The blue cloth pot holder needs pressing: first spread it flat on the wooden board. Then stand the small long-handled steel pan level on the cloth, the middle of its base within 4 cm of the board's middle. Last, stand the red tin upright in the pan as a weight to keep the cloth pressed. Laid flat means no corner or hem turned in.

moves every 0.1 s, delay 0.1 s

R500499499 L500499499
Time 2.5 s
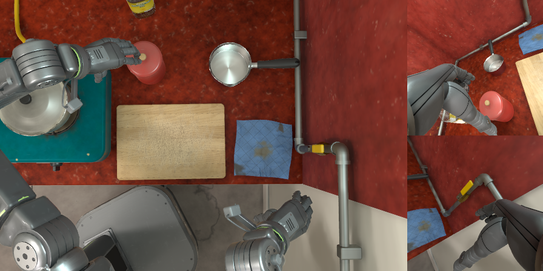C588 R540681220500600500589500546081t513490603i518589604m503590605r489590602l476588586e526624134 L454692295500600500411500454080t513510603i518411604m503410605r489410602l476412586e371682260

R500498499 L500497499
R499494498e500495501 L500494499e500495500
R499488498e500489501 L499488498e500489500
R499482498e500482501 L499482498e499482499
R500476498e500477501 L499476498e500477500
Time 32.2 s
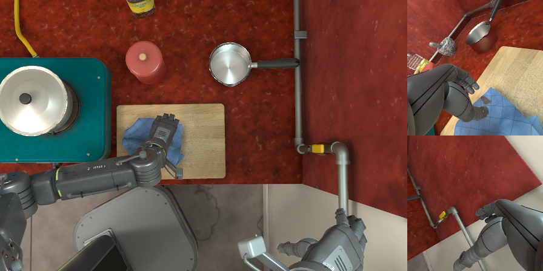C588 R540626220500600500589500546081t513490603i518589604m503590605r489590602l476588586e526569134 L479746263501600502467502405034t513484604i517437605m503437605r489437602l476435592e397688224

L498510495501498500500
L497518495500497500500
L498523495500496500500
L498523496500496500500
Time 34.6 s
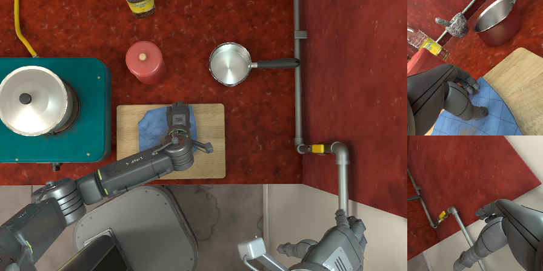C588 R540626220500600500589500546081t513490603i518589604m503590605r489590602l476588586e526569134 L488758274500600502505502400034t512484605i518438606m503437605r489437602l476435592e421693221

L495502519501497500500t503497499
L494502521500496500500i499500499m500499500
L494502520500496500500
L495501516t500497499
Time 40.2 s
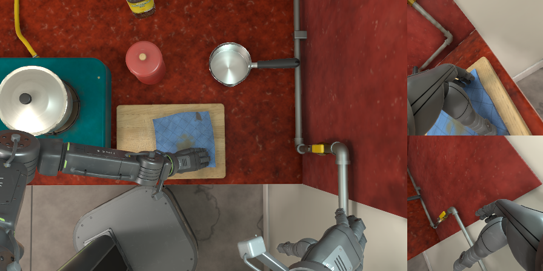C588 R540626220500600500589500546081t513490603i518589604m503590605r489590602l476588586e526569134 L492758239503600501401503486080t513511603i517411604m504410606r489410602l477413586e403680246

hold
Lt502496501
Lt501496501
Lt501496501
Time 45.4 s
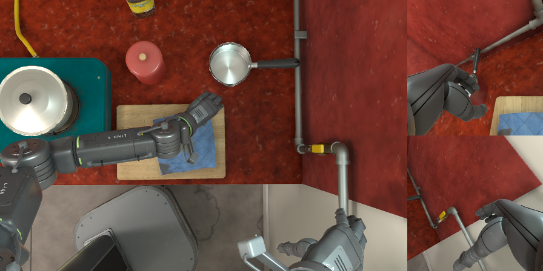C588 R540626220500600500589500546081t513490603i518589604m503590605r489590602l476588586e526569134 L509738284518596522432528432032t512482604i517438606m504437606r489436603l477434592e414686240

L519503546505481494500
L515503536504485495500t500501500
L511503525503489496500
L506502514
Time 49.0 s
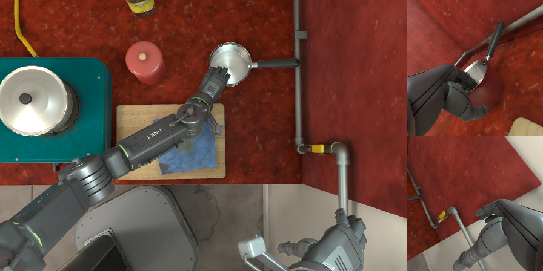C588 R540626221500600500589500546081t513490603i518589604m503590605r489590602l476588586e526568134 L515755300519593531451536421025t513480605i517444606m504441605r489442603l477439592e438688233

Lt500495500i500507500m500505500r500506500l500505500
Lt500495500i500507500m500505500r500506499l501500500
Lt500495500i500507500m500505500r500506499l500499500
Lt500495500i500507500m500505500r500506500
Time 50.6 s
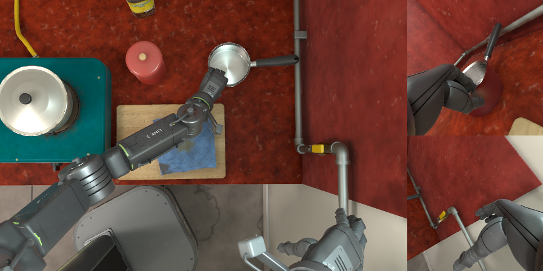C588 R540626221500600500589500546081t513490603i518589604m503590605r489590602l476588586e526568134 L515755300519594530451535420000t513467604i518456606m503456604r490454602l477443592e438688233

hold
hold
Ll501502500
hold
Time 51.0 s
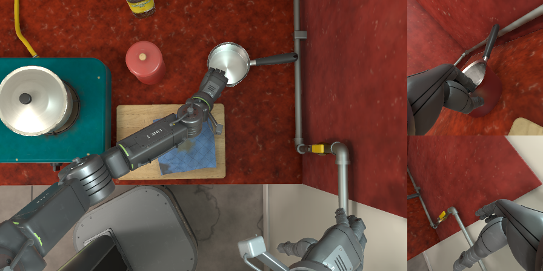C588 R540626221500600500589500546081t513490603i518589604m503590605r489590602l476588586e526568134 L515755300518594530451535420000t513467604i518456606m503456604r490454601l476444592e438688233

hold
hold
L499496499
L499492499i498520490r500502499l500501500
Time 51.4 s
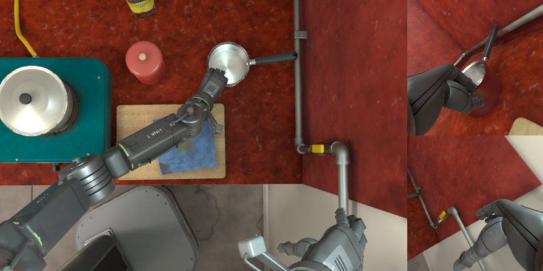C588 R540626221500600500589500546081t513490603i518589604m503590605r489590602l476588586e526568134 L515755300518594530451535420000t513467604i518456606m503456604r490454601l477446592e438688233

L498486498e489500505
L497479498
L496473494
L495467489
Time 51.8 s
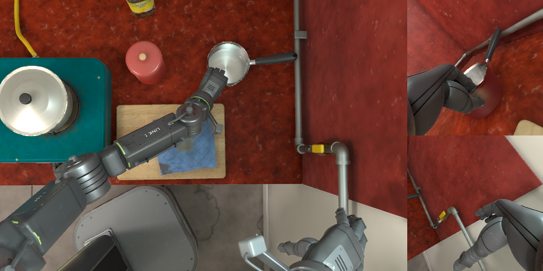C588 R540626221500600500589500546081t513490603i518589604m503590605r489590602l476588586e526568134 L515750299518594530451535420000t513468604i517456606m503457604r489454601l477446592e433688235

L494469484
L495475483
L496483486
hold
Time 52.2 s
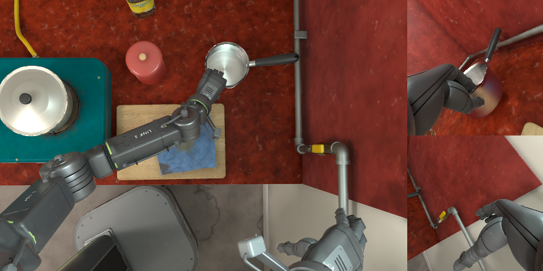C588 R540626221500600500589500546081t513490603i518589604m503590605r489590602l476588586e526568134 L513742295518594530451535420000t513468604i517456606m503457604r489454601l477446592e426689234

hold
L499497498
hold
hold
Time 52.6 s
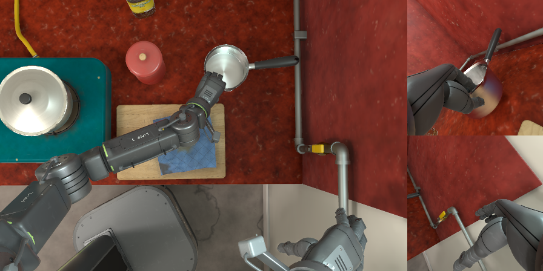C588 R540626221500600500589500546081t513490603i518589604m503590605r489590602l476588586e526568134 L513742294518594530451535420000t513468604i517456606m503457604r489454601l477446592e425689234

L496497493m501504499l500502499
L491497486501501499500
L483497476501502499500
L476497467501503499500
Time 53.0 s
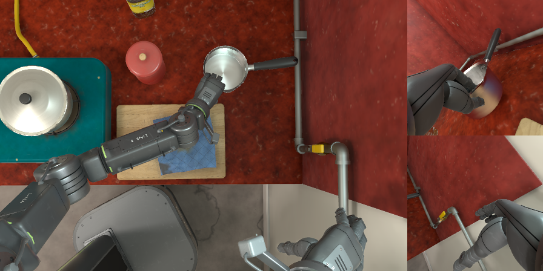C588 R540626221500600500589500546081t513490603i518589604m503590605r489590602l476588586e526568134 L511741291518594530450535421000t513468604i517456606m504457605r489454601l477446591e422690232

L471498460501504498500
L469498456501504498500e459502478
L468498454501504498500e459500477
L468497453501504499500e460497475
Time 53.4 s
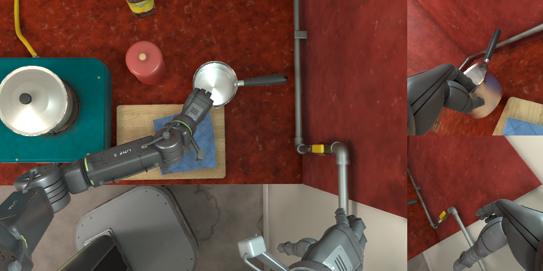C588 R540626221500600500589500546081t513490603i518589604m503590605r489590602l476588586e526569134 L502741279521593529448536423000t513468604i517456606m504457605r489454601l477446591e408691225

L467497453501504499500e461496473
L467497453501504499500e462494471
L467498453501504498500e463492470
L467498453501504498500e465489469
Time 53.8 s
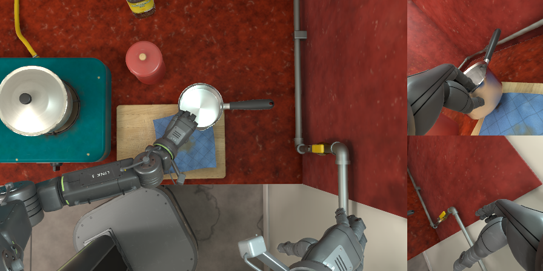C588 R540626221500600500589500546081t513490603i518589604m503590605r489590602l476588586e526569134 L490741262523593529444537426000t513468604i517456606m504457605r489454601l477446591e395689216

L467499454501504498500e467488468
L468501455e471487466
L473508461501502499500e479490468
L479514470e489494472
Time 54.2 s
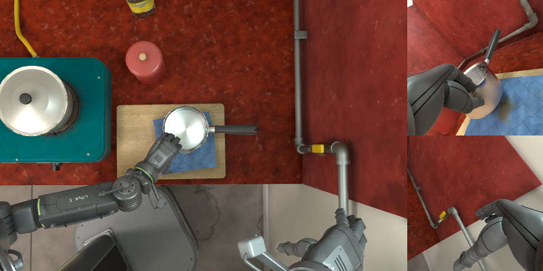C588 R540626221500600500589500546081t513490603i518589604m503590605r489590602l476588586e526569134 L481741248525593528442538428000t513468604i517456606m504457605r489454601l477446591e384685205

L487517481e497498480
L493515490e502501488
L497513495e504502494
L499510498
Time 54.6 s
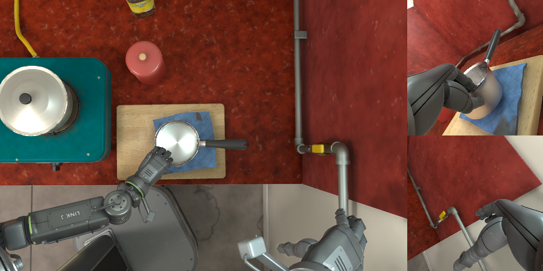C588 R540626220500600500589500546081t513490603i518589604m503590605r489590602l476588586e526569134 L476747242525593528441538428000t513468604i517456606m504457605r489455601l477446591e384685200

hold
L499502499
L499499499501500499500
hold
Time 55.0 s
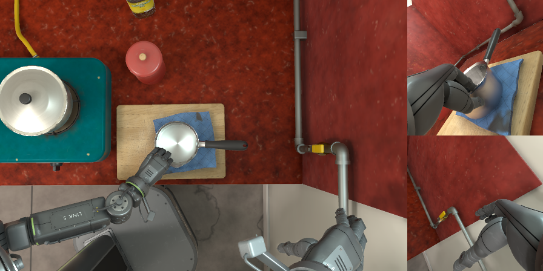C588 R540626220500600500589500546081t513490603i518589604m503590605r489590602l476588586e526569134 L476749242525593528441538428000t513468604i517456606m504457605r489455601l477446591e385685199

hold
hold
L500499499t501485495i499510496m500502499r500501500l500501500
Lt500499500i500501500m500501500r500501500l500501500
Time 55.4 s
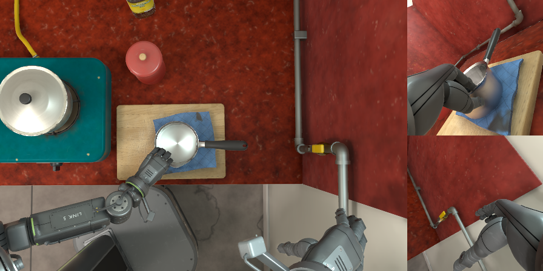C588 R540626220500600500589500546081t513490603i518589604m503590605r489590602l476588586e526569134 L476749242526592528442538428000t513468604i517456606m504457605r489454601l477446591e385685199

Lt500501500i500499500m500499500r500499500l500499500
Lt500501500i500499500m500498500r500498500l500498500
Lt500501499i500497500m500497500r500497500l500497500
Lt500501499i500497499m500496500r500496500l500496500
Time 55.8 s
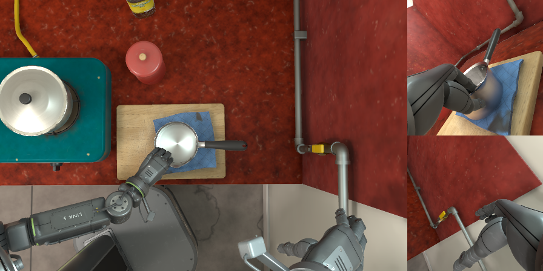C588 R540626220500600500589500546081t513490603i518589604m503590605r489590602l476588586e526569134 L477749242526592529442539428005t513472605i517454607m504455605r489453601l477445591e385685199

Lt500506499i500490499m500491500r500492500l500491500
Lt500513499i500485497m500486500r500489500l500489500
Lt500516500i500483499m500483500r500486501l500483500
Lt500517500i501482500m500482500r500484501l500483498
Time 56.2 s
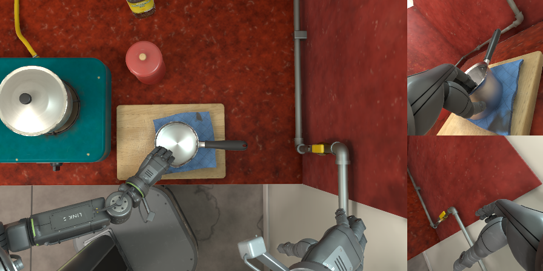C588 R540626220500600500589500546081t513490603i518589604m503590605r489590602l476588586e526569134 L476749242526592529442539429024t513480604i517443605m504444605r489443601l477435592e385685199

Lt500517501i501483501m500484501r500481501l500485496
Lt500517500i500485500m500482500r501485500l500489495
Lt500516499i500486500m500481500r500480499l500492496
Lt500512498i500490499m500485499
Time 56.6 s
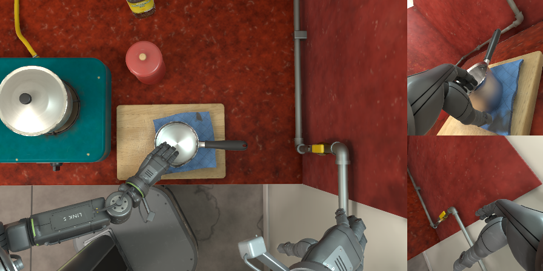C588 R540626220500600500589500546081t513490603i518589604m503590605r489590602l476588586e526569134 L476749242526592529442539429066t513501605i518422606m504422606r490423603l477416588e385685199

Li500494500m500492500
Li500495499r500497500l500499499
hold
hold
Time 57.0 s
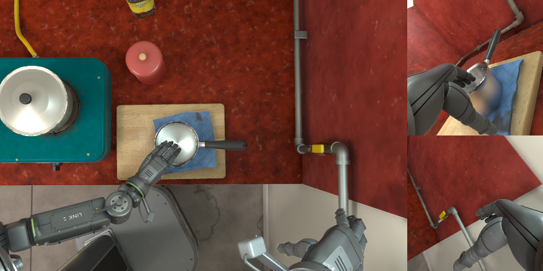C588 R540626220500600500589500546081t513490603i518589604m503590605r489590602l476588586e526569134 L476749242526592529442539429080t513510603i518411604m504411605r489410602l477413586e385685199

Ll500501501
hold
hold
Ll500499500
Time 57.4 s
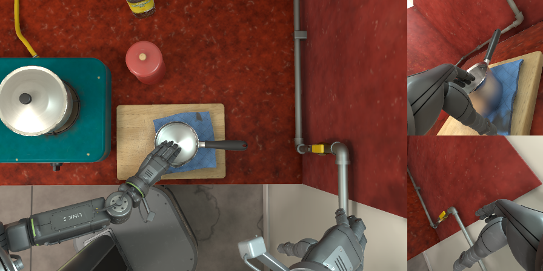C588 R540626220500600500589500546081t513490603i518589604m503590605r489590602l476588586e526569134 L476749242526592529442539429080t513510603i518412605m504411605r489410602l477413586e385685199

hold
hold
hold
hold
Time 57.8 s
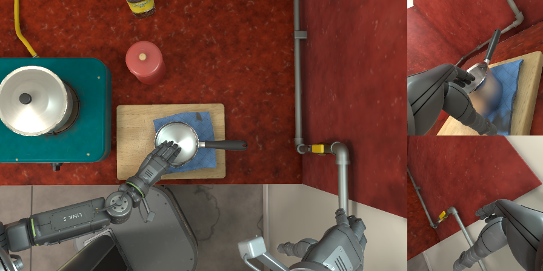C588 R540626220500600500589500546081t513490603i518589604m503590605r489590602l476588586e526569134 L476749242526592529442539429080t513510603i518412605m504411605r489410602l477413586e385685199

hold
hold
hold
hold
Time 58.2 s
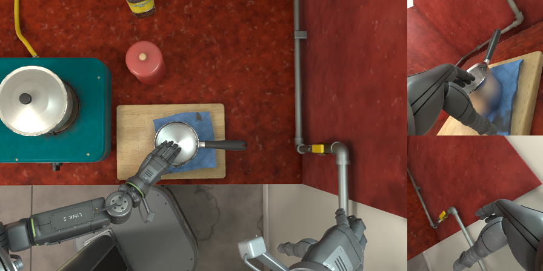C588 R540626220500600500589500546081t513490603i518589604m503590605r489590602l476588586e526569134 L476749242526592529442539429080t513510603i518412605m504411605r489410602l477413586e385685199

hold
hold
L500496500
L500489500
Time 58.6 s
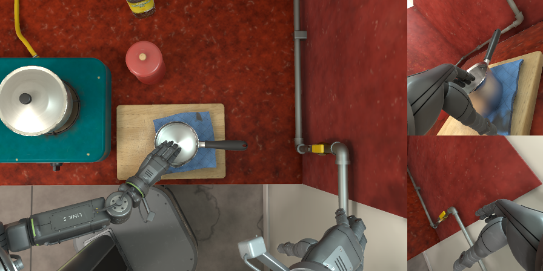C588 R540626220500600500589500546081t513490603i518589604m503590605r489590602l476588586e526569134 L476749242526592529442539429080t513510603i518412605m504411605r489410602l477413586e385685199

L499480500
L499471499
L499465499499497497500
L499463500498492493500e491493494
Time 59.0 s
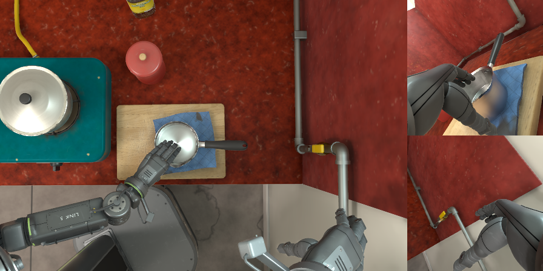C588 R540626220500600500589500546081t513490603i518589604m503590605r489590602l476588586e526569134 L476741242526592529442539428080t513510603i518412605m504411605r489410602l477413586e381683200

L497463503497487488500e492494496
L494465508496483485500e492494495
L490471515496482484500
L486479523496482483500e494495498
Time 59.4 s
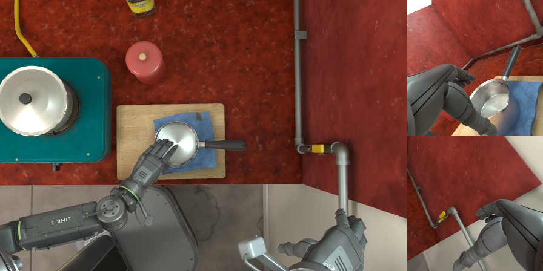C588 R540626220500600500589500546081t513490603i518589604m503590605r489590602l476588586e526569134 L476730244534589529459542419080t513510603i518412605m504411605r489410602l477413586e379681198

L482488528496482483500e494496502
L481495531496482483500e497498501
L480500532495481484500e500500500
L480501533495481484500e501501502
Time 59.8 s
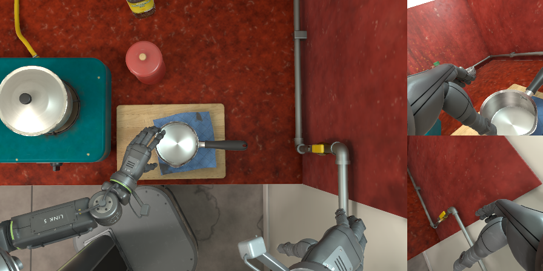C588 R540626220500600500589500546081t513490603i518589604m503590605r489590602l476588586e526569134 L470726254544584533485543411080t513510603i518412605m504411605r489410602l477413586e377680198

L481501533496481484500e502502504
L481502532496482483500e504503502
L481502532496482483500e506504499
L481502532496481483500e505504505
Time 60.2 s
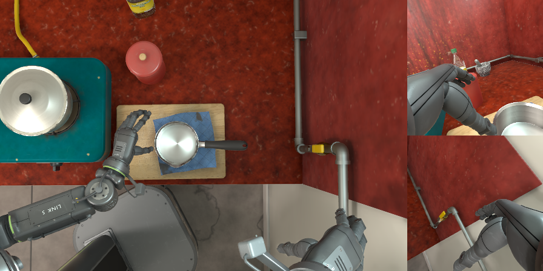C588 R540626220500600500589500546081t513490603i518589604m503590605r489590602l476588586e526569134 L464727266553575539515537408080t513510603i518412605m504411605r489410602l477413586e378681199

L481501532495481484500e505504509
L481501532495481484500e506505508
L481502532496481484500e509506503
L481502532496482484500
